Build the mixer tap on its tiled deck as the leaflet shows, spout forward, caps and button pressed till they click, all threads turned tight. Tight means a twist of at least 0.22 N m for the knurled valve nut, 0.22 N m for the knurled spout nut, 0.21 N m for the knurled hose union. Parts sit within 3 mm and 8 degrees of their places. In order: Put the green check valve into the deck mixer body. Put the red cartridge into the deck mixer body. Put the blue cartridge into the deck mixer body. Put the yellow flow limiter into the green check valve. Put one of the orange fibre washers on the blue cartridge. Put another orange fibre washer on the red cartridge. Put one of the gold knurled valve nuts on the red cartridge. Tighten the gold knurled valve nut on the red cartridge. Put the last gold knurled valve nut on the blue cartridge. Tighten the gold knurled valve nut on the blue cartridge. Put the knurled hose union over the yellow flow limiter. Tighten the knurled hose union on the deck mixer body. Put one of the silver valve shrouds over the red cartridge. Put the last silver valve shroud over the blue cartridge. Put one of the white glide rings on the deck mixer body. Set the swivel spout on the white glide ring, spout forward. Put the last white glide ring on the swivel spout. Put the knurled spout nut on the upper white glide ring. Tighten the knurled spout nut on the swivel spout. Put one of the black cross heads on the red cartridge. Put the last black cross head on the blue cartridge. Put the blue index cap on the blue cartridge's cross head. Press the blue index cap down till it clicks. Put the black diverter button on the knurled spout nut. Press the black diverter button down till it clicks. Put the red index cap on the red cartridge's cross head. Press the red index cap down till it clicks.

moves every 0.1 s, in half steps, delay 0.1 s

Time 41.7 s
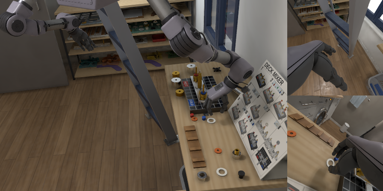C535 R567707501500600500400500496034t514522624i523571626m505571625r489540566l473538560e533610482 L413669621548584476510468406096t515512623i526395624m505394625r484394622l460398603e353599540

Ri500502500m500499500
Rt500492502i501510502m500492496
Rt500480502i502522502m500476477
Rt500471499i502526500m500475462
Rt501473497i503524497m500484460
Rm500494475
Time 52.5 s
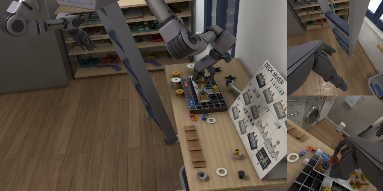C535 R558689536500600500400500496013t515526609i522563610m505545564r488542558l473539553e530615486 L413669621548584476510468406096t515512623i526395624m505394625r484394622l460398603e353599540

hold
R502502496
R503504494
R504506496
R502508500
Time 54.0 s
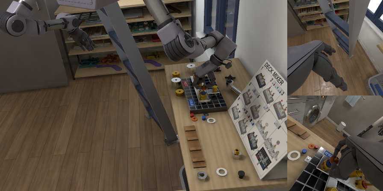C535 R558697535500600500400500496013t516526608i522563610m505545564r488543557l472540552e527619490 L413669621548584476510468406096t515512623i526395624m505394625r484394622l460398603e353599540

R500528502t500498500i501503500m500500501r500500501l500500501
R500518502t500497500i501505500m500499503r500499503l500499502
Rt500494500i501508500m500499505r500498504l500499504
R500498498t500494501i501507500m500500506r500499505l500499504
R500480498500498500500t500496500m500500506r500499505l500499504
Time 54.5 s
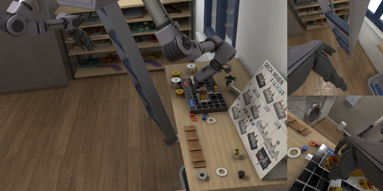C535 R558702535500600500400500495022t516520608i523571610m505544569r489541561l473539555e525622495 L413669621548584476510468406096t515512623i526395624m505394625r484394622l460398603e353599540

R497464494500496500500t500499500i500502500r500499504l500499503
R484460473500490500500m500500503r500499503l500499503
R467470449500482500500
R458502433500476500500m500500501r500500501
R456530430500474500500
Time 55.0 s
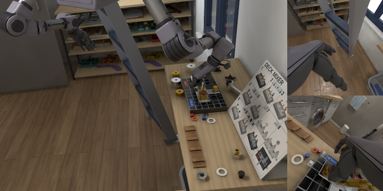C535 R553696526501600500401501483024t516519608i523573610m505544574r489540565l473537559e525615482 L413669621548584476509467406096t515512623i526395624m505394625r484394622l460398603e353599540

R456552436500474502500
R463562443500472500500
R470568454500476500500
R479568468498480500500
R488560479498484500500
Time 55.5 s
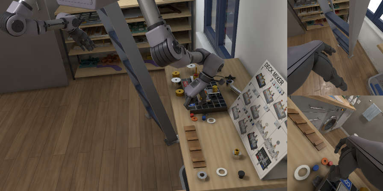C535 R544712511500600500408500462024t516519608i523573610m505544574r489540566l473537560e513621484 L413669621548584476510468406096t515512623i526395624m505394625r484394622l460398603e353599540

R493544491500490498500
R498526496
hold
hold
hold
R500520504
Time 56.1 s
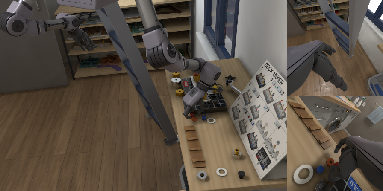C535 R543718510500600500409500458024t516519608i523573610m505544574r489540566l473537560e510624488 L413669621548584476510468406096t515512623i526395624m505394625r484394622l460398603e353599540

R501540506
R501538508
R500522502
R500510498
R500506500500498500500
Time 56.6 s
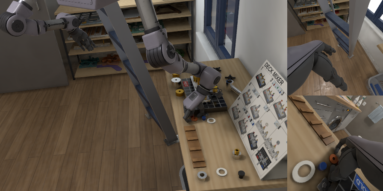C535 R543724511500600500409500458024t515519608i523573609m505544574r489540566l473537560e510627494 L413669621548584476510468406096t515512623i526395624m505394625r484394622l460398603e353598540

Ri500501501
Rr500500501
Rt500502501i500499501
R500504498t500505501i500496501
R500502498
Ri500496501
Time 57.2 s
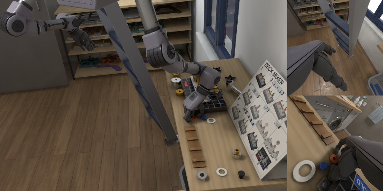C535 R543724511500600500410500457020t515522608i523570609m505544574r489540566l473537560e510627494 L413669621548584476510468406096t515512623i526395624m505394625r484394622l460398603e353599540

Ri500496500
Rt500502500i500496500
Ri500496500
Rt500502501i500496501
Rt500503501i500496501
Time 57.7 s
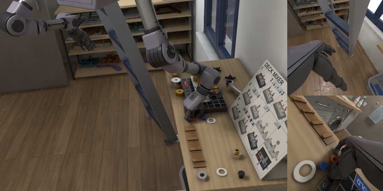C535 R544724511500600500410500457015t515525608i523565609m505544574r489540567l473537560e510627494 L413669621548584476510468406096t515512623i526395624m505394625r484394622l460398603e353599540

Rt500499500i500500501
R498502502t500502499i500498499m500500499r500500498l500500499
R498498502t501503499m500500497r500500497l500500497
R498488502500502500500t501505499i500497499
R492470503500504500500i500496499m500500497r500500497
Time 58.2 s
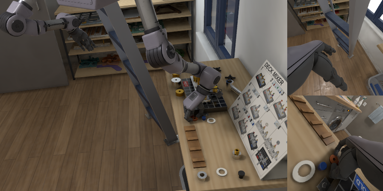C535 R543724511500600500410500457013t516526608i522564609m505544572r489540564l473537558e510627494 L413669621548584476510468406096t515512623i526395624m505394625r484394622l460398603e353599540

R483452510500508500500t500504499m500500497r500500497l500500498
R472434528500514500500i500496499m500500497l500500498
R466424549500522500500t501505499m500500497r500500497l500500498
R472424571500530502500m500500497l500501498
R481430584500534502500i500496498m500500497r500501497l500501498
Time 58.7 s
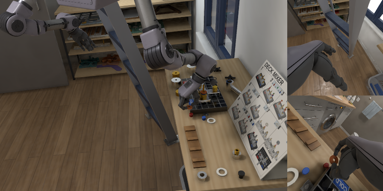C535 R536707521501600500404501472012t515526609i522563609m505544567r489540560l473538554e508621482 L413669621548584476510467406096t515512623i526395624m505394625r484394622l460398603e353599540

R494440597502536502500
R501448602502536502500
R509456604500538502500t501505498m500501499r500501499l500501499
R515460605500540500500
R523466604502538500500
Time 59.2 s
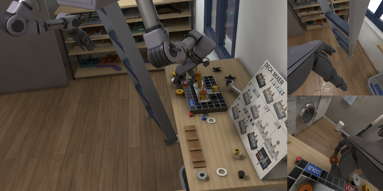C535 R536694544500600499400500502013t515526609i522563609m505544565r488542558l473539553e512624487 L413669621548584476510468406096t515512623i526395624m505394625r484394622l460398603e353599540

R529472606502538500500
R535478603500536502500
R543482601500534500500
R554490590502530500500
R559498575502524500500
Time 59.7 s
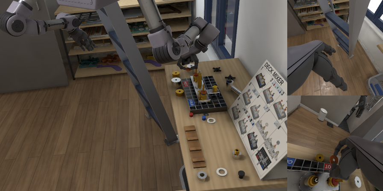C535 R545688572500600499406500534013t515526609i522563609m505545565r488542557l472539552e516629506 L413669621548584476510468406096t515512623i526395624m505394625r484394622l460398603e353599540

R558506549500518498500
R550512526500514498500
R529510506
R510504499
hold
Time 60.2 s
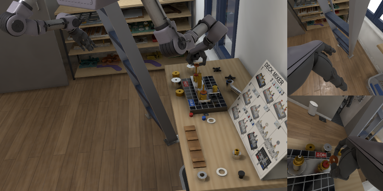C535 R556689581500600500411500546013t515526609i522563609m505545565r488542557l472539552e523629518 L413669621548584476510468406096t515512623i526395624m505394625r484394622l460398603e353599540

hold
R500504498
R498510498
R498516498
R498518500
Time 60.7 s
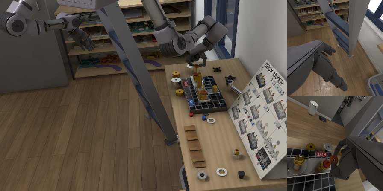C535 R556691580500600500411500546013t515526609i522563609m505545565r488542557l472539552e523629518 L413669621548584476510468406096t515512623i526395624m505394625r484394622l460398603e353599540

R500512500
hold
hold
R500500500
R500498500
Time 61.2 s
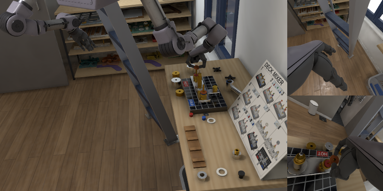C535 R556693580500600500411500546012t515527609i522563609m505545565r488542557l472539552e522630519 L413669621548584476510468406096t515512623i526395624m505394625r484394622l460398603e353599540

R500490500
R500480500
R500484500
R500494500
hold
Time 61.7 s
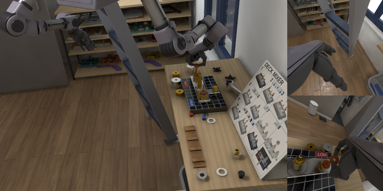C535 R556690580500600500411500546012t515527609i522563609m505545565r488542557l472539552e523629518 L413669621548584476510468406096t515512623i526395624m505394625r484394622l460398603e353599540

hold
R500500502
R498502504
R498508504
R498514502
R500518500
R500520500
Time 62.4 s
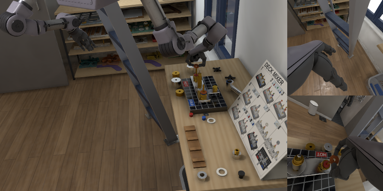C535 R556692581500600500411500546012t515527608i522563608m505545565r488542557l472539552e522630519 L413669621548584476510468406096t515512623i526395624m505394625r484394622l460398603e353599540

R498518498
hold
hold
hold
R500516500t501504498i500498500
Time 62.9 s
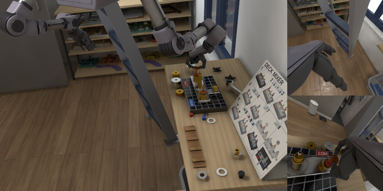C535 R556694581500600500411500546012t515526608i522563608m505545565r488542557l472539552e522630520 L413669621548584476510468406096t515512623i526395624m505394625r484394622l460398603e353599540

R500532500t500501499i500499500
R500540500t500499500i500501500
R500536500
R500528500t500498500
R500516500i500501500
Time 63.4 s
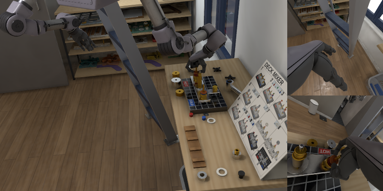C535 R556702581500600500411500546014t515526608i522564609m505545565r488542557l472539552e521630523 L413669621548584476510468406096t515512623i526395624m505394625r484394622l460398603e353599540

R500508500t500496500i500503500
R500500500t500493501i501508500m500499503r500499503l500499502
R500478500t501494500i501509500m500499505r500499505l500499504
R498452502t501498500i501506501m500500506r500499506l500499505
R491428511i500502501m500500506r500499505l500499505
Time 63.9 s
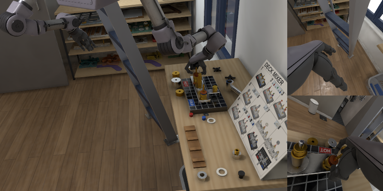C535 R556701581500600500411500546025t515518609i523572609m505544568r489541561l473538555e521630522 L413669621548584476510468406096t515512623i526395624m505394625r484394622l460398603e353599540

R482420526t500502500r500499504
R466448547m500499503
R452486566l500500501
R454530566m500500501
R464556549
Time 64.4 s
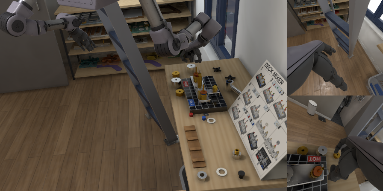C535 R549688590501600500411501546023t516520609i523573610m505543574r489540566l473538559e516632526 L413669621548584476510468406096t515512623i526395624m505394625r484394622l460398603e353599540

R478562530
R487552515
R496528504
hold
hold
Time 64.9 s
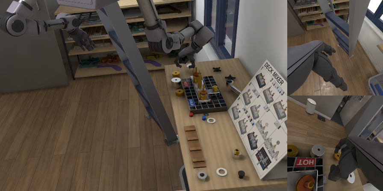C535 R543701597500600500411500546023t516520609i523573610m505544574r489540566l473538559e511633536 L413669621548584476510468406096t515512623i526395624m505394625r484394622l460398603e353599540

hold
R500500500t500499501i500501502m500500501
Rt500495508i500507510m500501512
Rt499484514i501520515m500514535
Rt499473513i502526512m500537547
Rt500474507i502522505m500558538
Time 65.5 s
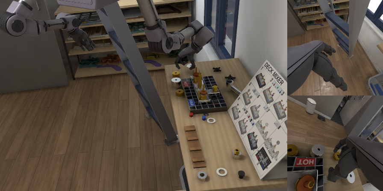C535 R543701597500600500411500546042t515511619i524587623m505548598r489540566l473538559e511633536 L413669621548584476510468406096t515512623i526395624m505394625r484394622l460398603e353599540

Rm500545517
Ri501505499m500528502
Rt500497499i500502499m500512499
hold
R498500502t500505501i500499500m500497500
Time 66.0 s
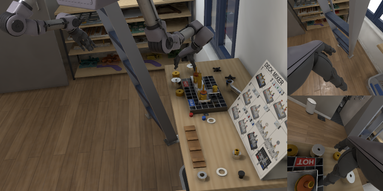C535 R543701597500600500411500546096t515489623i526603625m505604625r489540566l473538559e511633536 L413669621548584476510468406096t515512623i526395624m505394625r484394622l460398603e353599540

R491506513t500509501i500497500m500491500
R482512528t500512501i500495499m500488500
R470518545t500512501i499494499m500488501
R461520556t500506500m500494500
R457526558t500506500i499494499m500495500
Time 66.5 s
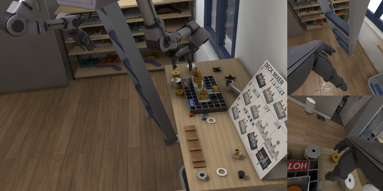C535 R537705606500600500411500546074t515503624i525593626m505591626r489540566l473538559e507633544 L413669621548584476510468406096t515512623i526395624m505394625r484394622l460398603e353599540

R460530554t500504500i500496500m500496500
R475532534i500496500
R486532519t500504500i500499500m500498500
R495522508t500508500i500497500m500497500r500501498l500500498
R498508502t499500500i500498500m500499500r500500501l500500501
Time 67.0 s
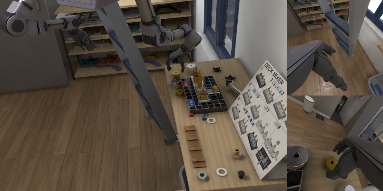C535 R531712614500600500411500546065t515507624i524588626m505587625r489540566l473538559e505631553 L413669621548584476510468406096t515512623i526395624m505394625r484394622l460398603e353599540

Rt500498500m500501500r500500501l500500501
Rm500501500l500500501
R500502500t500501500i500499500m500498500
R501520506t500506500i500496500m500494500
R501536510t500509500i499492500m500491500
R501534510t500511500i499490500m500489500
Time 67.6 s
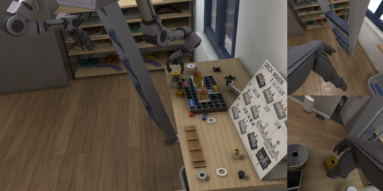C535 R531716615500600500411500546055t515512624i524583626m505581625r489540566l473538560e507630556 L413669621548584476510468406096t515512623i526395624m505394625r484394622l460398603e353599540

R500522504t500511500i499489500m500489500
Rt500509500i499489500m500495500
R500502500t500498500i499495500m500499500
Rt500502499m500497499
Rt501514497i500493498m500491497r500500498l500500498
Rt502526494i499489497m500488496r500500497
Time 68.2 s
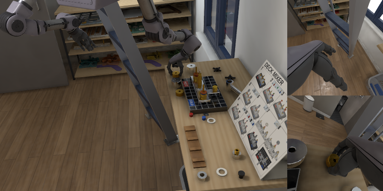C535 R531719616500600500411500546040t515518624i523573626m505573625r489540566l473538560e508628558 L413669621548584476510468406096t515512623i526395624m505394625r484394622l460398603e353599540

R500498500i499489497l500500497
R500480500t502526493i499488497m500488496r500500497
R502458498m500487496r500500497l500500498
R507434487500498500500l500500498
R516414475t503527492i499487497m500486496r500500497l500500498
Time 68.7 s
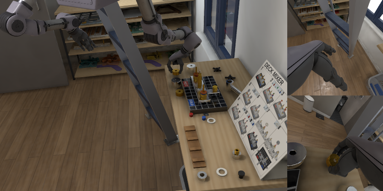C535 R531713615500600500411500546037t515521624i523572625m505573625r489540562l473538556e506630556 L413669621548584476510468406096t515512623i526395624m505394625r484394622l460398603e353599540

R527412460500496500500t503528492i499486497m500485496l500500498
R536416447500496502500r500501497l500501498
R543430436498494502500m500485495r500501497l500501498
R548438430
R550448425500496500500
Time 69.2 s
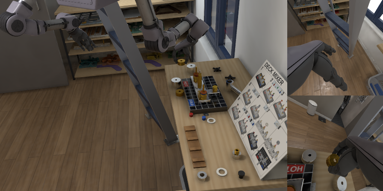C535 R540692603500600500409500542037t515521624i523572625m505573626r488541557l473538553e507633541 L413669621548584476509467406096t515512623i526395624m505394625r484394622l460398603e353599540

R553456421500494500500r500501499l500501499
R553468419
R550480425500496502500
R537498443r500501499l500501499
R527512462
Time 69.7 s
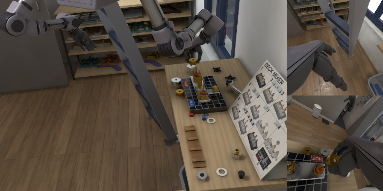C535 R553683583500600500408500538036t515521624i523572625m505573625r488542556l472539552e521630521 L413669621549584476509467406096t515512623i526395624m505394625r484394622l460398603e353598540

R514512481
hold
hold
hold
R500520500498498500500
R502538500
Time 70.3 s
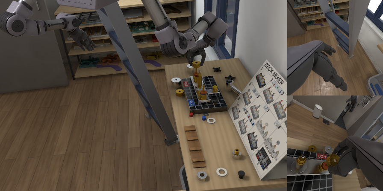C535 R556685579500600500408500538036t515521624i523572625m505573625r488543555l472540551e524629518 L413669621548584476510468406096t515512623i526395624m505394625r484394622l460398603e353599540

R500536500500500500500
R500524500
R500512498
hold
hold
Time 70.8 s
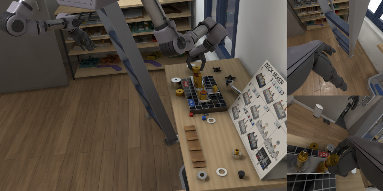C535 R556693579500600500407500538036t515521624i523572625m505573625r488543555l472540551e523630520 L413669621548584476510468406096t515512623i526395624m505394625r484394622l460398603e353599540

hold
R500522500
R500542500
R498540502
R500522502500508500500
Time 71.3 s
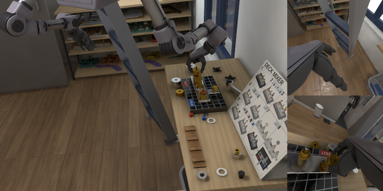C535 R556698579500600500408500538036t515521624i523572625m505573625r488543555l472540551e522630523 L413669621548584476510468406096t515512623i526395624m505394625r484394622l460398603e353599540

R502508500500546498500
R500502498500588498500
R500502498500610500500
R500502498502616500500
R500502498502618498500
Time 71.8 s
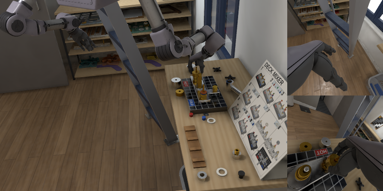C535 R556700580500600499438501579036t515521624i523572625m505573625r488543555l472540551e518630509 L413669621548584476510467406096t515512623i526395624m505394625r484394622l460398603e353599540

R500502498502616498500
R500500500500616500500
R502500500500616500500
R502500498500614498500
R500500498500616496500
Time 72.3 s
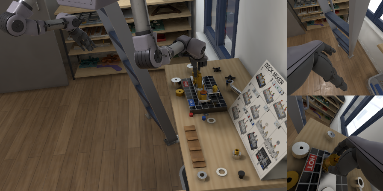C535 R556700580498600500537501593036t515521624i523572625m505573625r488543555l472540551e495632501 L413669621548584476510468406096t515512623i526395624m505394625r484394622l460398603e353599540

R502500498498614498500
R502500500498608498500
R500500500500572496500
R500500498500528496500
hold
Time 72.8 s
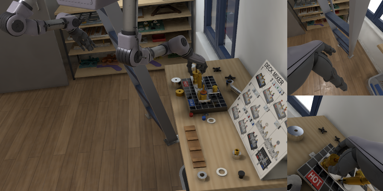C535 R556700580500600500596500527036t515521624i523572625m505573625r488543555l472540551e477634516 L413669621548584476510468406096t515512623i526395624m505394625r484394622l460398603e353599540

hold
R502502498498546502500t501521495i499489498m500489497
R502504498500592502500t500507499i500496499m500496499
R502502498500614500500t499500500i500501500m500501500
R502502496500616500500t501500500
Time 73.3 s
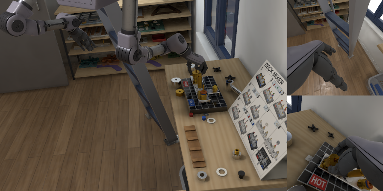C535 R556700580500600501600500494037t515520624i523572625m505573625r488543555l472540551e476635524 L413669621548584476510468406096t515512623i526395624m505394625r484394622l460398603e353598540

R502502498498618500500t501500500i500501500m500501500
R502502498498616502500i500501500m500501500
R502498500498614502500t501499500i500503500m500503500
R504498498498602502500t500495500i501506500m500507500r500499503l500499502
R502498500498528500500t500494500i501506500r500499505l500499504
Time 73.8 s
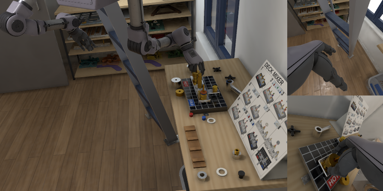C535 R557700580500600501536500407044t515516625i523575626m505576625r488543555l472540551e493634548 L413669621548584476510468406096t515512623i526395624m505394625r484394622l460398603e353598540

R502500500500444502500m500504500r500499505l500499504
R494504497500400502500t500499500r500499505l500499505
R498500500500392500500r500499505l500499504
R500500502500390500500r500499505l500499504
R498500500500392500500t500501500
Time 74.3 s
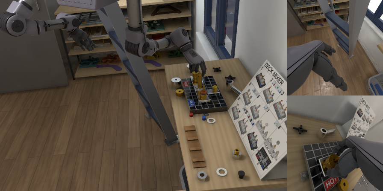C535 R557700580500600500575500433053t515512625i523580625m505581625r489541562l473538557e483635538 L413669621548584476510468406096t515512623i526395624m505394625r484394622l460398603e353599540

R498500500500392500500
R498498500502388500500
R500498500502390500500
R500498500502398498500
R505500512504434498500
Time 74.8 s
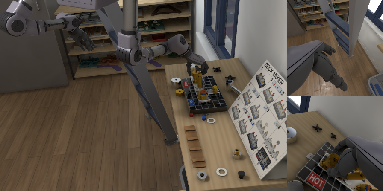C535 R556701580499600499594501533053t515513625i523580625m505581625r489540566l473538559e478634514 L413669621548584476510467406096t515512623i526395624m505394625r484394622l460398603e353599540

R512500523
R513500533
R513500537
R527500536500500500500t501506500
R543498528t501509500
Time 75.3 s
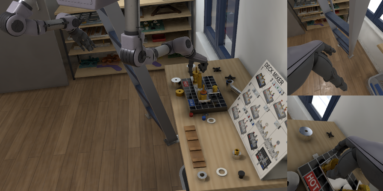C535 R558701585500600500586500551059t515507624i523580625m505581625r489540566l473538559e482635517 L412669621548584476510467406096t515512623i526395624m505394625r484394622l460398603e353599540

R553496506t499512500
R550498480t495513499
R534500455t493509499
R511500443t488501499
R477504448t491494500
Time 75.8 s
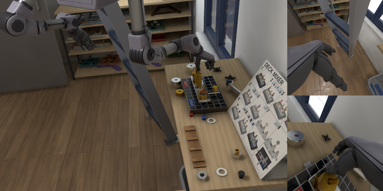C535 R569700585500600500587500550041t519525623i523580625m505581625r489540566l473538559e491635515 L413669621549584476510468406096t515512623i526395624m505394625r484394622l460398603e353598540

R457506464t493490501
R449506492t497487501
R451504518t501487502
R467502541t504490501
R490500551t507496501
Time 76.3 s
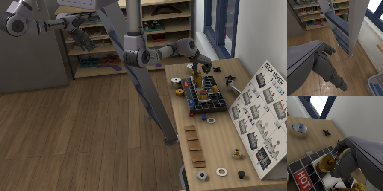C535 R561701580500600499586500551053t506512623i523580625m505581625r489540566l473538559e484634512 L413669620548584476510467406096t515512623i526395624m505394625r484394622l460398603e353599540

R520498544t509502501
R539496535t508508501
R551496510t505513501
R553496483t499517500
R536498457t496517500
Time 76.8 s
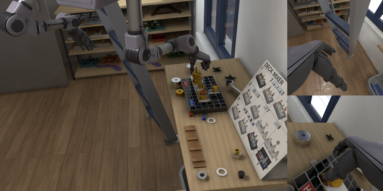C535 R565701589499600501587501550062t526504624i523580625m505581625r489540566l473538559e489636520 L412669621548584476510468406096t515512623i526395624m505394625r484394622l460398603e353599540

R515500441t490512499
R481506443t490501500
R457508462t490492501
R445508489t491486502
R445508515t496481502
